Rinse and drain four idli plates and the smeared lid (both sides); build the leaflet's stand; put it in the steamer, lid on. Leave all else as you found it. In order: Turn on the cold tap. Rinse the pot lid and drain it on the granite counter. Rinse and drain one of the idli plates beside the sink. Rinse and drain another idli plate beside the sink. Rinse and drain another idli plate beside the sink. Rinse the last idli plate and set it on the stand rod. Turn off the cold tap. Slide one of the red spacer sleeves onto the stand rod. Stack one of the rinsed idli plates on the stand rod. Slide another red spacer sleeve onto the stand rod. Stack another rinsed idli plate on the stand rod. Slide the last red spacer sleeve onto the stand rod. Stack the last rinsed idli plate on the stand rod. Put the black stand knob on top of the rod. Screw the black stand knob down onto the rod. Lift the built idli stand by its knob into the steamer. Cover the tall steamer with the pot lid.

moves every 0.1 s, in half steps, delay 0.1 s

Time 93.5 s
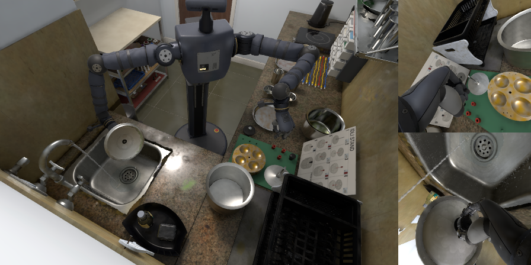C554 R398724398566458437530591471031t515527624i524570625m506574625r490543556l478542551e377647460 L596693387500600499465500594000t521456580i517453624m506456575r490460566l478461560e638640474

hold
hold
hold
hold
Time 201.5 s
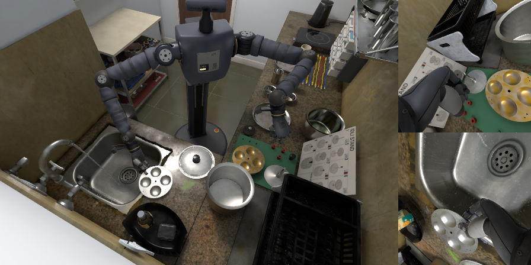C554 R431750362571517432467594489000t518543623i522555626m503551624r488546620l472550609e382663450 L595703387500600500464500593000t521456580i518452625m506456575r490460566l478461560e638645473

hold
Ri497473486m501492496
Rt502539474m501493496
hold
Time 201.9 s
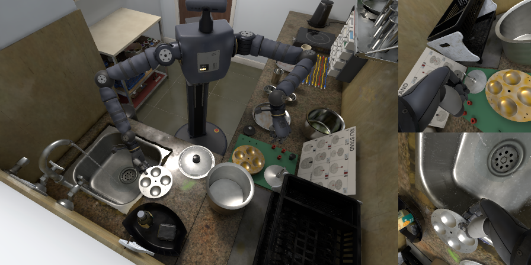C554 R431750362571517432467594489000t518543623i521555626m504551624r488546620l472550609e382663450 L595703387500600500464500593000t521456580i518452625m506456575r490460566l478461560e638645473

hold
hold
hold
hold
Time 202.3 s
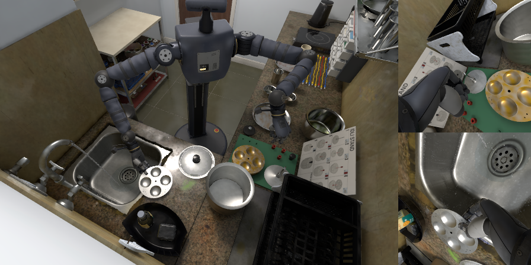C554 R431750362571517432467594489000t518543623i521555626m503551624r488546620l472550609e382663450 L595703387500600500464500593000t521456580i518452625m506456575r490460566l478461560e638645473

hold
hold
hold
hold
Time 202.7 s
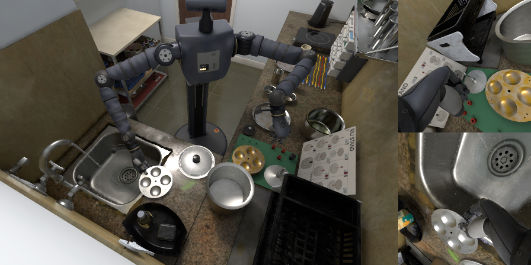C554 R431750362571517432467594489000t518543623i521555626m503551624r488546620l472550609e382663450 L595703387500600500464500593000t521456580i518452625m506456575r490460566l478461560e638645473

hold
Rt500528485i498482492m501496498r501497498 L478520471e482502467
Rt500507498i500495499m500499500r500499500 L458540441e461510435
Rt500499500i501501500m500501500r500501500l500501500 L447552428500502498500
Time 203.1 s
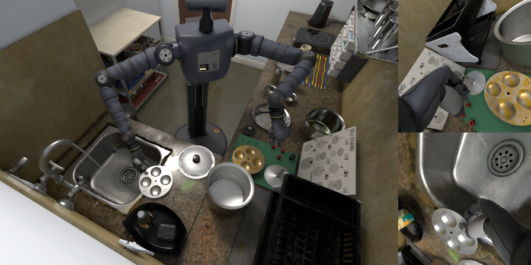C554 R431749363571517432467594489000t518544623i516556626m503551624r488546620l472550609e382663450 L591707381499600500464500593000t521456580i518452625m506456575r490460566l478461560e633646466

Rt500497500i504502500m500502500r500503500l500503500 L449554427
R500498500t500497499i501503499m500503499r500504500l500504500 L451558435
Rt499495500i501505500m500506500r500507500l500506500 L458562443
R500494502t498489501i501509500m500511501r500511500l500512500 L469574458e451540457
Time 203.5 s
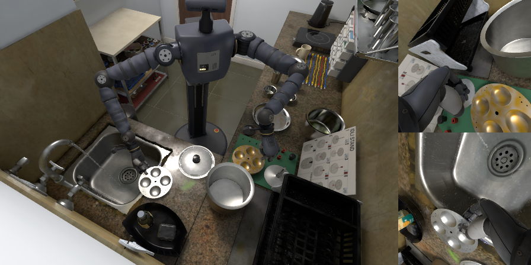C554 R431749362571517432467594489003t518539623i521560626m503555624r488551621l472554609e382663450 L581719367500600501465500594000t521456580i518452625m506456575r490460566l478461560e621653452

R496496504i501507499l500510500 L480580473e464540474
R483498513t498494501m501506501r500510501 L491554489
R468498526t498498500i500500499l500505500
R462494535502502500500t499499500i500498500l500504500 L502500502
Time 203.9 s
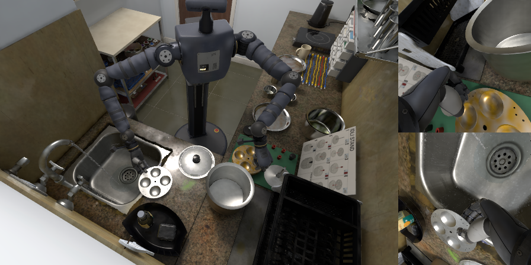C554 R428749365571517432467594489020t516530624i522566625m504564625r488563621l472564609e381662453 L578731363501600500465500594000t521456580i518452625m506456575r490460566l478461560e616659449

R466494534t499499500
R484488527506504498500
R510482523514510497500
R529474518518514495500
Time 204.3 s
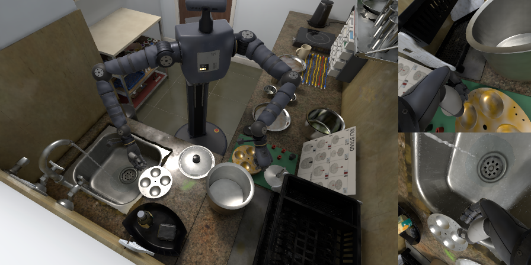C554 R424746371569520430468595496020t515529624i521564625m504564625r488564621l472567609e378656456 L578731363501600500465500594000t521456580i518452625m506456575r490460566l478461560e616659449

R540470523522518494500
R548464529528520494500
R556464532531522492500
R562464532531522490500
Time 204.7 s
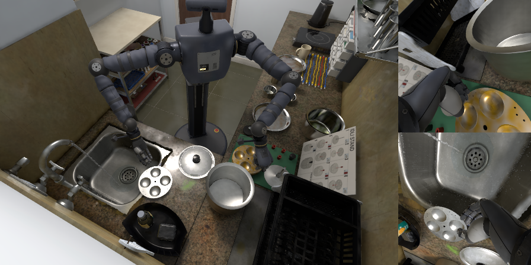C554 R434740376559531425474595518020t515529624i521564625m504564625r488564621l472567609e378649455 L578731363500600500465500594000t521456580i518452625m506456575r490460566l478461560e616659449

R566464529531520490500
R570462531531518492500
R577464533531518492500
R581466534531518492500
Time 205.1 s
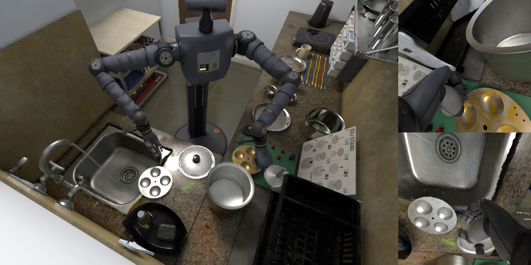C554 R449732383551545426484589543020t515529624i521564625m504564625r488564621l472567609e379651454 L578731363500600500465500594000t521456580i518452625m506456575r490460566l478461560e616659449

R583468534531516492500e514550475
R587470536531512492500
R593472535530510494500 L500500500
R597474539530510494500
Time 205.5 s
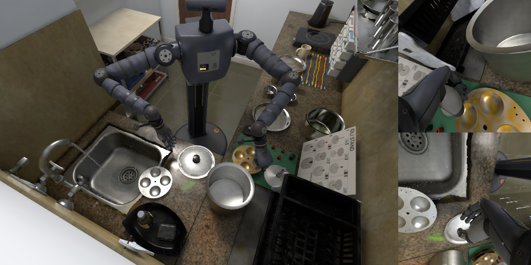C554 R467726391546558433494577563020t515529624i521564625m504564625r488564621l472567609e383664447 L578731363500600500465500594000t521456580i518452625m506456575r490460566l478461560e616659449

R601476539528506496500
R601478539526504498500
R601480539524500500500
R601482539522498500500
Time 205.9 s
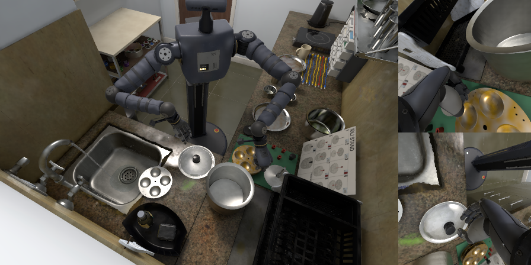C554 R489722400545570444497563577020t515529624i521564625m504564625r488564621l472567609e398681434 L578731363501600500465500594000t521456580i518452625m506456575r490460566l478461560e616659449

R601482539518496503500e599542431
R601482539515492507500e607528430
R603486537507490512500e618524435
R607494537497492512500
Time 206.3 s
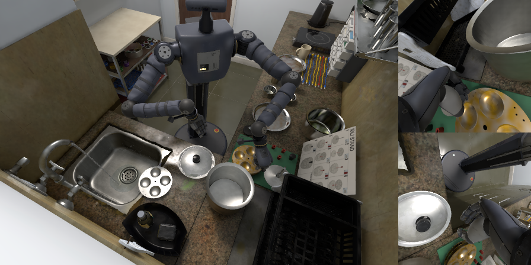C554 R510719409544577454490555583020t515529624i521564625m504564625r488564621l472567609e421689420 L578730363501600500465500594000t521456580i518452625m506456575r490460566l478461560e616659449

R607506533485494515500
R606516529477498516500
R606526525471502512500
R606532523467504510500
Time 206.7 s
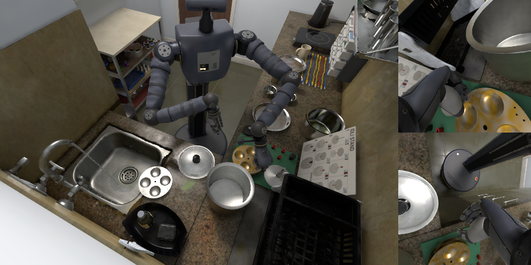C554 R533722414536574443483565574020t515529624i521564625m504564625r488564621l472567609e450692413 L578731363500600500465500594000t521456580i518452625m506456575r490460566l478461560e616659449

R604538521465506511500e628492497
R601540517465506509500e623482503
R586546492472504506500e593488511
R566552463482504503500
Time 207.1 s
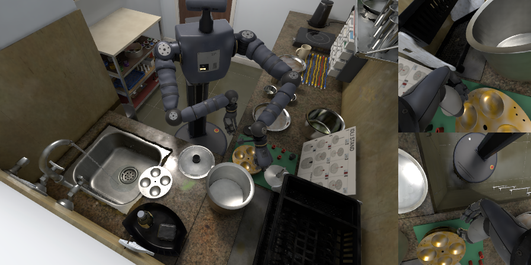C554 R554730415529560425480580557020t515529624i521564625m504564625r488564621l472567609e475690414 L578731363500600500465500594000t521456580i518452625m506456575r490460566l478461560e616659449

R535540459
R511518479
hold
hold
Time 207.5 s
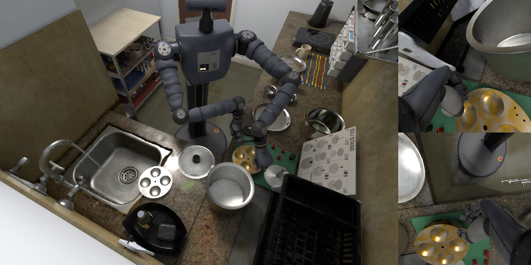C554 R558735410527558423480582554020t515529624i521564625m504564625r488564621l472567609e479690415 L578731363500600500465500594000t521456580i518452625m506456575r490460566l478461560e616659449

hold
hold
hold
R500502500 L500500498
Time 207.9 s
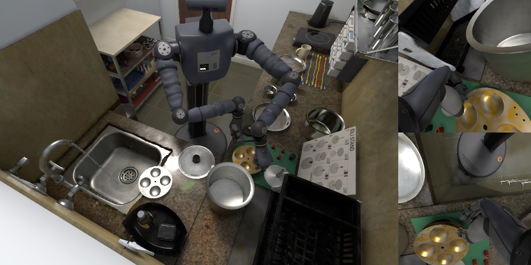C554 R558735410528558423480582554020t515529624i521564625m504564625r488564621l472567609e479690415 L578731363500600500465500594000t521456580i518452625m506456575r490460566l478461560e616659449

hold
L500500500
hold
hold
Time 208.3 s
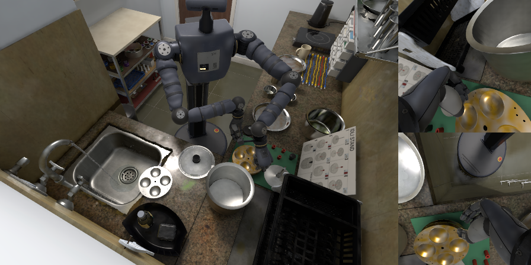C554 R559735410528558423480582554020t515529624i521564625m504564625r488564621l472567609e479690415 L578731363500600500465500594000t521456580i518452625m506456575r490460566l478461560e616659449

hold
hold
hold
hold
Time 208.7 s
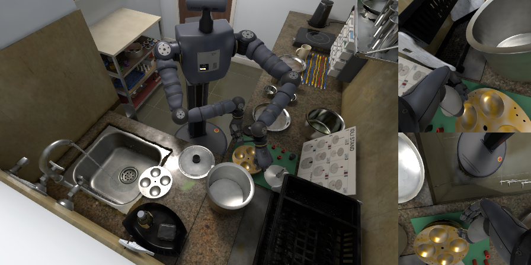C554 R558735410528558423480582554020t515529624i521564625m504564625r488564621l472567609e479690415 L578731363500600500465500594000t521456580i518452625m506456575r490460566l478461560e616659449

hold
hold
hold
R507502487t500498500i500502500m500502500r500502500l500502500 L502516500
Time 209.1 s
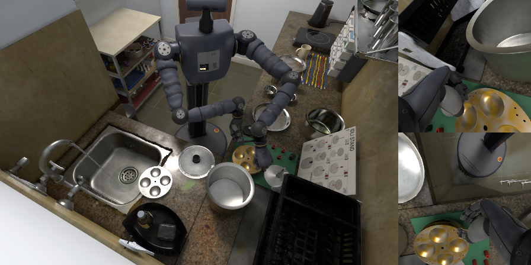C554 R559735410528558423480582554020t515529624i521564625m504564625r488564621l472567609e479690415 L578731363500600500465500594000t521456580i518452625m506456575r490460566l478461560e616659449

R514504477r500503500 L506532500
R513504481 L504532500
L502520500
L500516502
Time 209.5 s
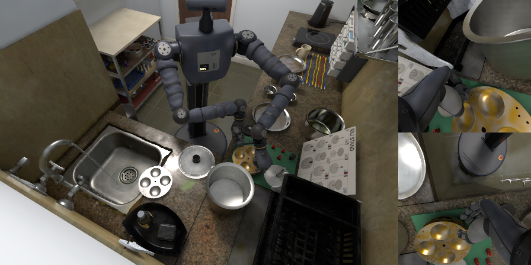C554 R561736407528558423480582554024t515527624i521566625m504566625r488567621l472569609e480689415 L579737363500600500465500594000t521456580i518452625m506456575r490460566l478461560e616662449

R498498502 L498514502
L498508500
hold
hold
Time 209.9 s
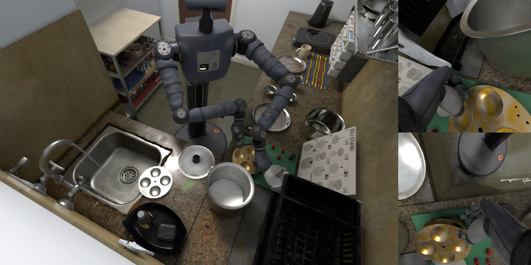C554 R561736407528558423480582554024t515527624i521566625m504566625r488567621l472569609e480689415 L579738363500600500465500593000t521456580i518452625m506456575r490460566l478461560e615663449

hold
Li499500500
hold
hold
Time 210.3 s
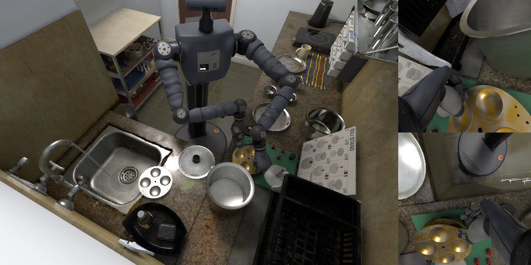C554 R560736407528558423480582554024t515527624i521566625m504566625r488567621l472569609e480689415 L579738363500600500465500594000t521456580i517452625m506456575r490460566l478461560e615663449

hold
hold
hold
hold
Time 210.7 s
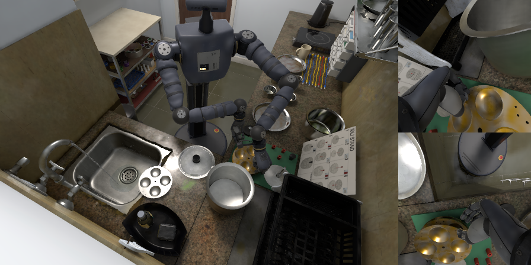C554 R561736407528558423480582554024t515527624i521566625m504566625r488567621l472569609e480689415 L579738363500600500465500594000t521456580i517452625m506456575r490460566l478461560e615663449

hold
hold
hold
hold
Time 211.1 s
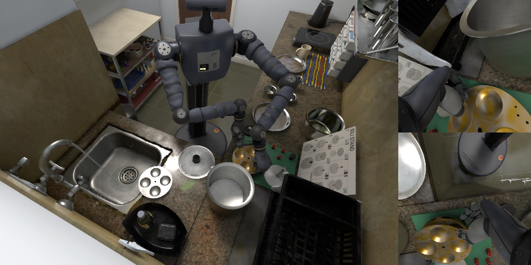C554 R560736407528558423480582554024t515527624i521566625m504566625r488567621l472569609e480689415 L579738363500600500465500594000t521456580i517452625m506456575r490460566l478461560e615663449

hold
hold
hold
R503500492
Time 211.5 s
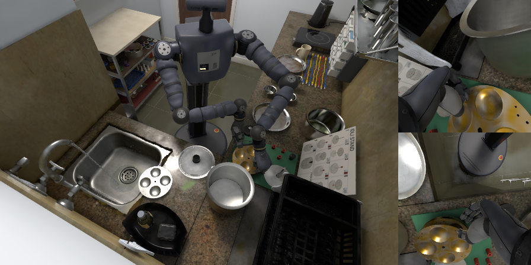C554 R560736407528558423480582554024t515527624i521566625m504566625r488567621l472569609e480689415 L579738363500600500465500594000t521456580i517452625m506456575r490460566l478461560e615663449

R507502483
R509502479
R508502477
R506500477
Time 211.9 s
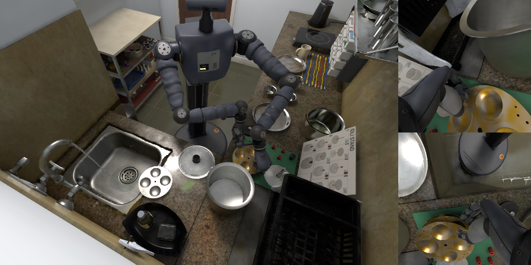C554 R562736403528558423480582554024t515527624i521566625m504566625r488567621l472569609e481689415 L579738363500600500465500594000t521456580i517452625m506456575r490460566l478461560e615663449

R507500479
R509500479
R509502481
R503502488
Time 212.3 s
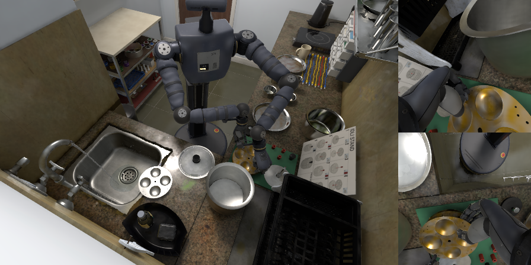C554 R564736399528558423480582554024t515527624i521566625m504566625r488567621l472569609e482687414 L579738363500600500465500594000t521456580i517452625m506456575r490460566l478461560e615663449

Li500499500
hold
L500502500
Li499498501
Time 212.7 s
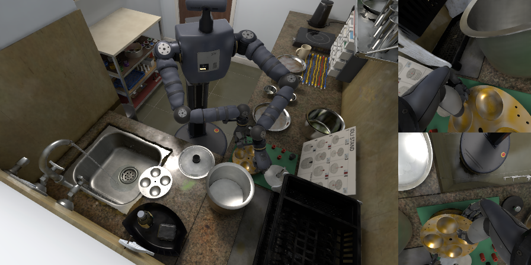C554 R564737398528558423480582554024t515527624i521566625m504566625r488567621l472569609e482687414 L579738363500600500465500594000t521456580i517454624m506456575r490460566l478461560e615663449

Rt500506500i500496500m500495500r500495500l500495500 Li499498500
Li499497501
Ri500496500m500495500l500495500 Li500499500
Rt500505500i500496500m500495500r500495500l500494500 Li499497501
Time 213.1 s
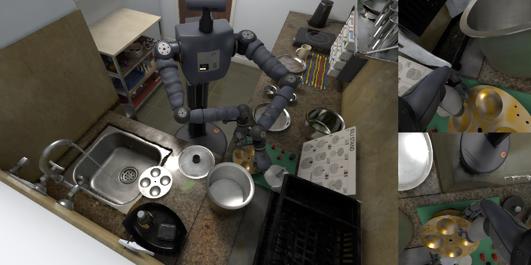C554 R564737398528558423480582554014t515533624i521562625m504562625r488563621l472564609e482687414 L579738363500600500465500594000t521456580i517452625m506456575r490460566l478461560e615663449

Rt500504500i500496500m500495500r500495500l500494500 Li499499500
Rt500504500i500496500m500495500l501494500 Li499497501
Rt500505500i500495500m500495500r500495500l501494500
Rt500503500i500495500m500495500r500495500
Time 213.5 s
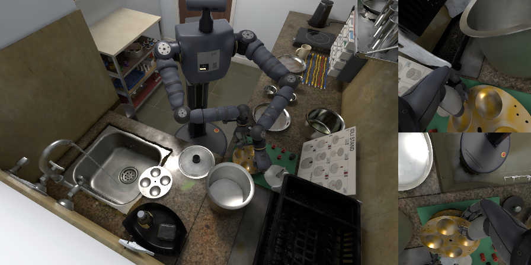C554 R564737398528558423480582554006t515536625i522558625m504556625r488557622l472558610e482687414 L579738363500600500465500594000t521456580i517450625m506456575r490460566l478461560e615663449

Rt500500499i499495500m500495500r500495500l500500499 Li499500500
Rt500500499i499495500r500495500 Li500501500
Rt501514496i499495498m500497498r500498499l500498499 Li500502499
Rt503531487i499488494m501494496r500496498l500499500 Li500503499
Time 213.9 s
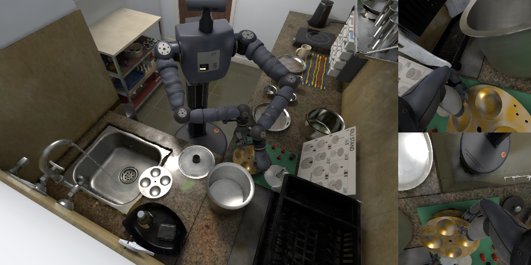C554 R564737398528558423480582554001t515536625i521552625m504552626r488553622l472557609e482687414 L579738363500600500465500594000t521456580i517451625m506456575r490460566l478461560e615663449

Rt506544476i499481489m501490494r501494497l501499500
Rt507543474i499479488m501488493l501498500
R500500502500500500500r501493497l501497499
Rt506541475
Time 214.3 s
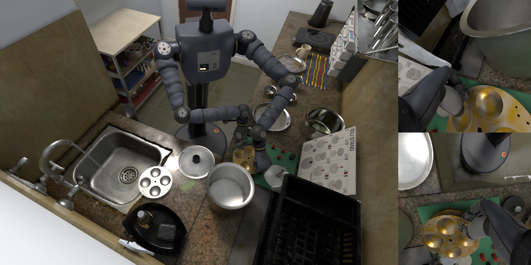C554 R564736398528557423480582553000t515540624i520553625m503552625r488554622l472556609e482687414 L579738363500600500465500594000t521456580i517454624m506456575r490460566l478461560e615663449

Rl501497499 Li499498501
Rr501492497
L500490500
L500456500
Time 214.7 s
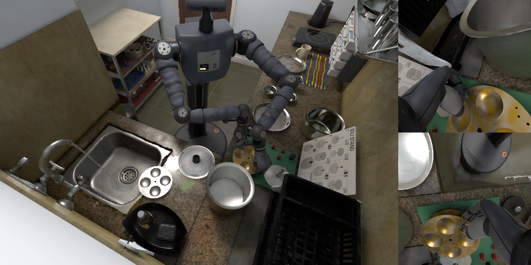C554 R564736398528557423480582553000t515541624i520553625m503552625r487553622l472555609e482687414 L579738363500600500465500594000t521456580i517452624m506456575r490460566l478461560e615663449

L502424502e516456503
L505410508e523448508
R498496500498500498500 L507414520e529454520
R498486504483500493500 L514418531i500501500e536456530
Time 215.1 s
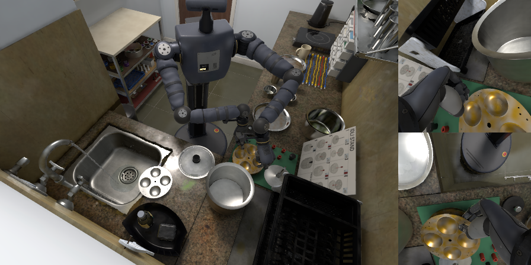C554 R564736398528556422480583552000t515541624i520553625m503552625r487552622l472555609e481687414 L580721365500600500465501594000t521456580i517452625m506456575r490460566l478461560e620654451

R497478508471502488500e494500496 L519420539e538456533
R497474512465500486500t505539477i499477488m502488493r501493497e490504497 L519422543e537458537
R495470512463500487500 L517432539
R495468514463500487500 L510462523
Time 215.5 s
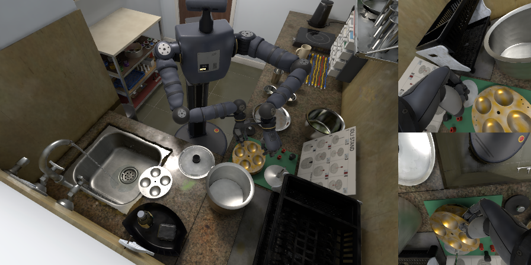C554 R563730400532533411488594531000t516541624i521553625m505551624r488548620l473553608e480688414 L584704374500600499464501593000t521456580i517453624m506456575r490460566l478461560e628645458

R493466519465500484500t504539476r501498499 L503490508
R491464521465500486500
R491466521467500488500 L498500498
R497478514
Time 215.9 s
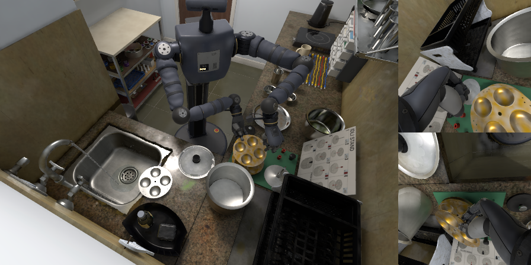C554 R562722404534507406498600506000t517541624i521553625m505550624r489547620l473553608e480687414 L584703374500600500465500594000t521456580i517453624m506456575r490460566l478461560e628644459

R498492506494500496500
R500500500m500490495r500499500
hold
hold
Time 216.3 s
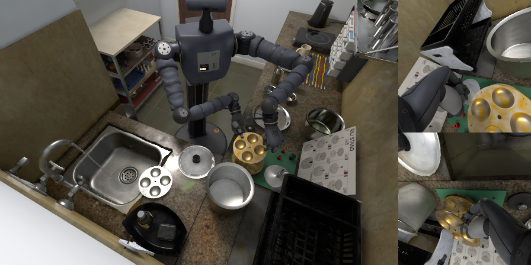C554 R562721404534504406499600504000t517541624i521553625m506551624r488548620l473553608e480687414 L584703375500600500465500594000t521456580i517453624m506456575r490460566l478461560e628644459

hold
hold
hold
hold
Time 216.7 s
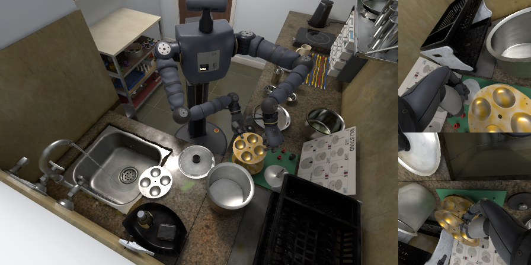C554 R562721404535504406499600504000t517541624i521553625m507551624r488548620l473553608e480687414 L584703375500600500465500594000t521456580i517453624m506456575r490460566l478461560e628644459

hold
hold
Rt502540476
hold
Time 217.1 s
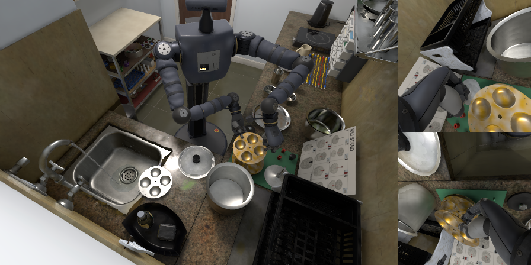C554 R562721404535504406499600504000t517541624i521553625m507551624r488548620l473553608e480687414 L584703375500600500465500594000t521456580i517453624m506456575r490460566l478461560e628644459

hold
L500500500
hold
hold
